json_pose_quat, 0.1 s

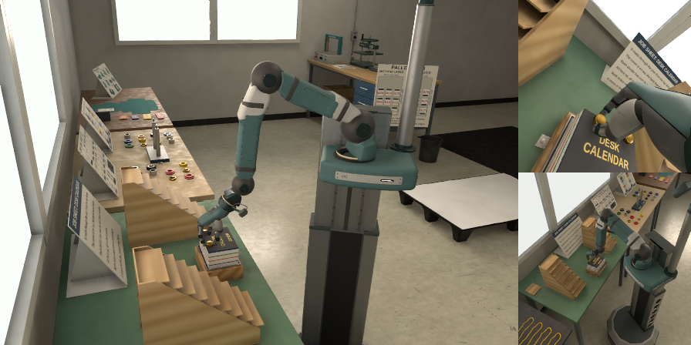R 231 -457 960, 0 0 -100, 32 -95 0, 9, tips 15 30 124, 15 64 126, 7 45 70. Base. Camera 1455 -82 1750, -91 -16 -38, -18 98 2
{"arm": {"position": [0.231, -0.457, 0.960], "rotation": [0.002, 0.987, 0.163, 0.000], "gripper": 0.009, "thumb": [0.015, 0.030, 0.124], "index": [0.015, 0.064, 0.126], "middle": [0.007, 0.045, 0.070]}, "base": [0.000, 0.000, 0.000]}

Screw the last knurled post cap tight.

{"arm": {"rotation": [0.001, 0.987, 0.164, 0.001], "gripper": 0.016, "thumb": [0.013, 0.025, 0.124], "index": [0.016, 0.068, 0.126], "middle": [0.007, 0.045, 0.069]}}
